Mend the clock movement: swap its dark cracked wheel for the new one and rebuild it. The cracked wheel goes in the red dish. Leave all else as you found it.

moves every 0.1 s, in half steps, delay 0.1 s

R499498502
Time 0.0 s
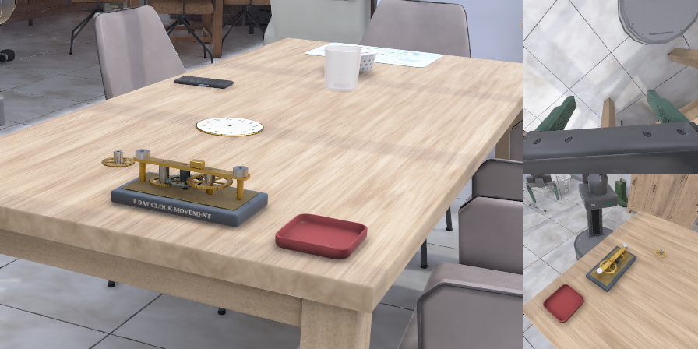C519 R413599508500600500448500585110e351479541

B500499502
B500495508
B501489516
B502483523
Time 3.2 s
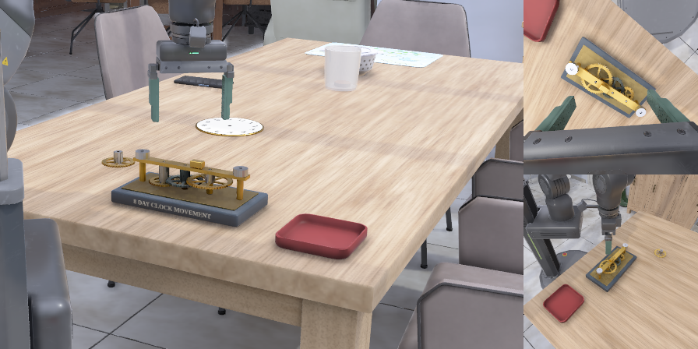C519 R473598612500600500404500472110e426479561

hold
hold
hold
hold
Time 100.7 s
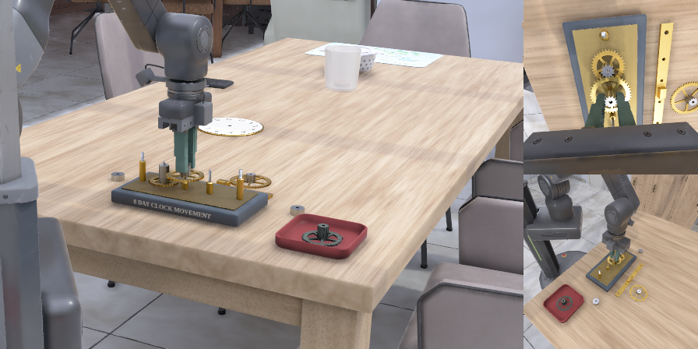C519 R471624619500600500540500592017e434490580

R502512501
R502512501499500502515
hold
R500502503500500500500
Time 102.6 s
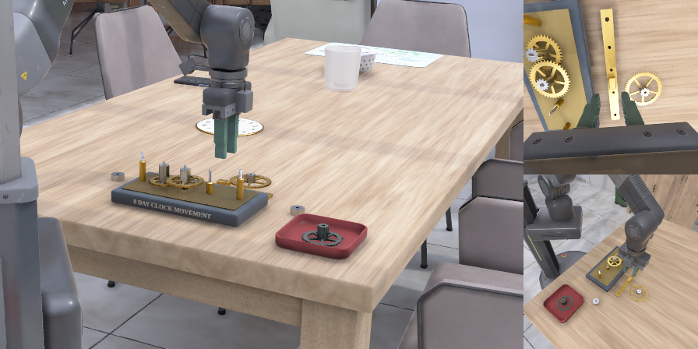C519 R489623641500600500540500592032e443502591

R545542552
R529540536
R515524519
R505510507
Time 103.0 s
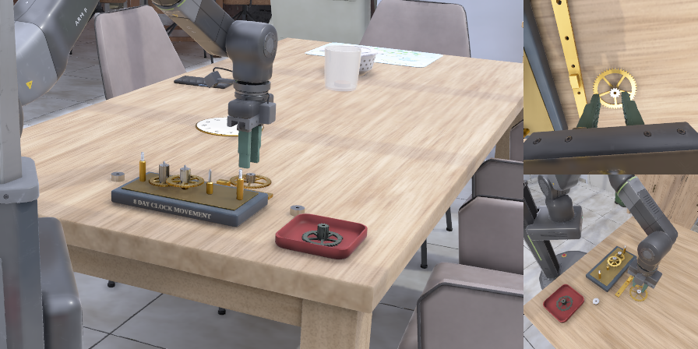C519 R499631652500600500540500592032e450515600

hold
hold
R499518502
R500534503
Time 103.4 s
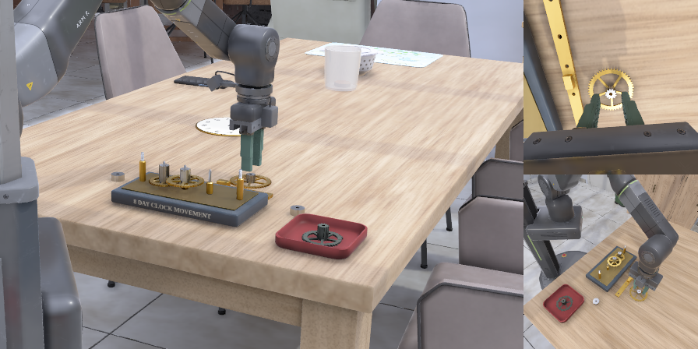C519 R499632653500600500540500592032e450516600

R500534503
R500522503
R499512502
hold
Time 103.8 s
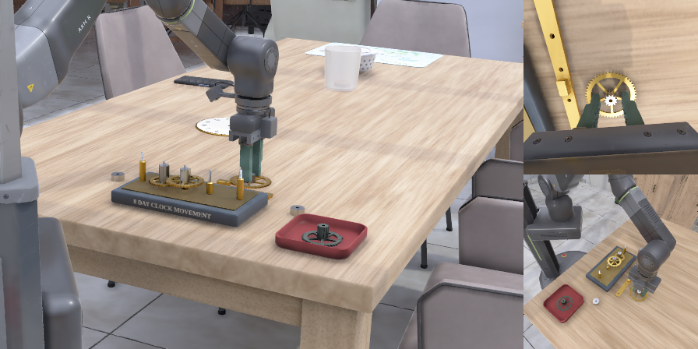C519 R499638653500600500540500592032e451519602

hold
R502502501500500500480
hold
hold
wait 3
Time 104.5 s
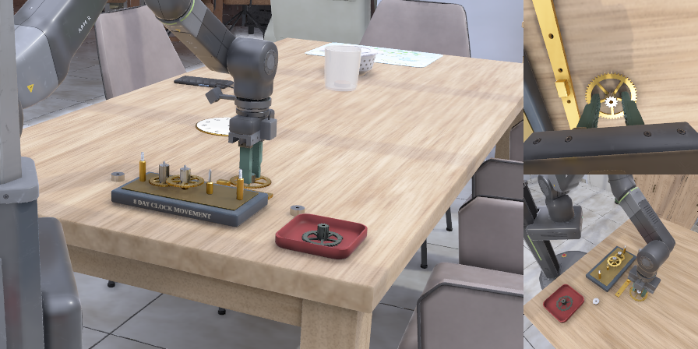C519 R499638653500600500540500592032e451519602

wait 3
R500502503500500500494
hold
hold
R502498501
R500490500
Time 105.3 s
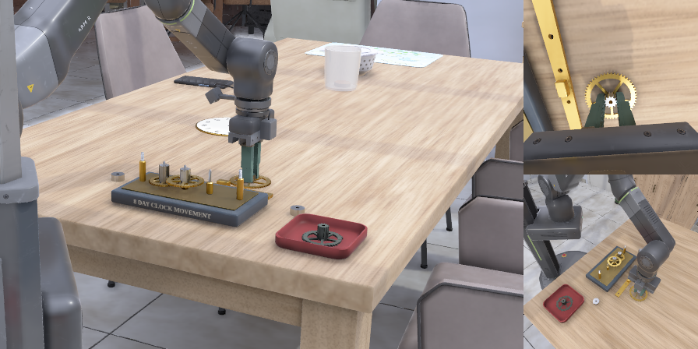C519 R499638653500600500540499592017e451519602

R497468492
R492446479
R483436459
R472440441
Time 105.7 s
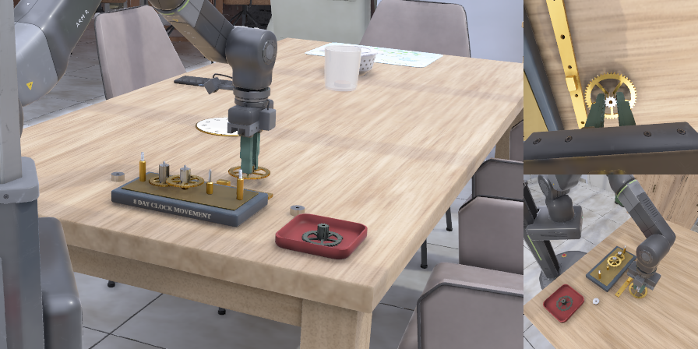C519 R498631650500600501540499592017e450514599

R467450428
R467460423
R466470420
R465476419
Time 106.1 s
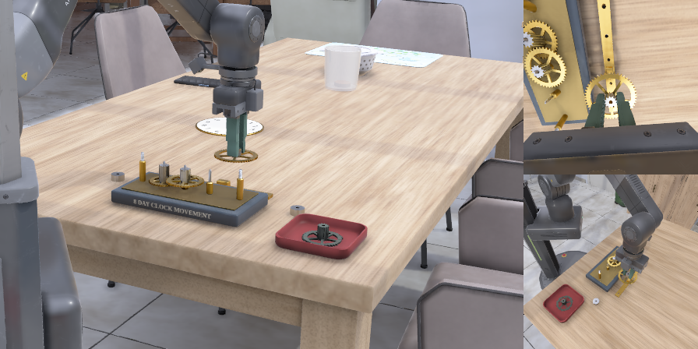C519 R491620635500600501540499592017e444499587

R464488420
R467498426
R477508448
R487516473
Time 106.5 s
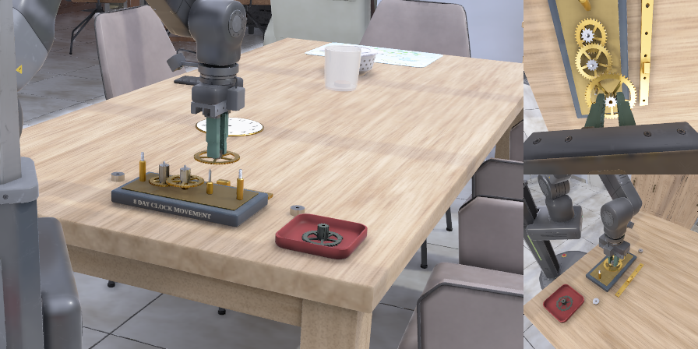C519 R484616618500600501540499592017e439489576

R497514492
hold
hold
hold
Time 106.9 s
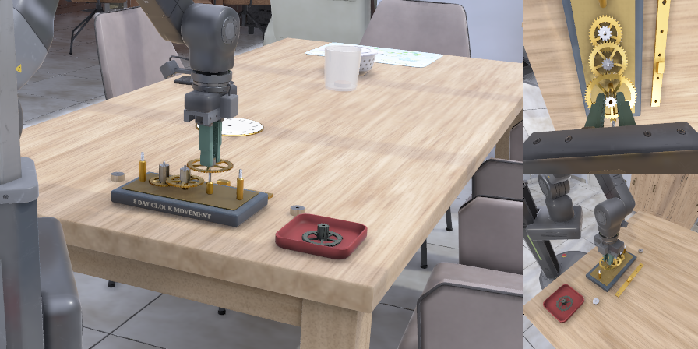C519 R482618614500600500540500592017e438489575

R500504503
R502506501
R502508501
R502510501
R500514503
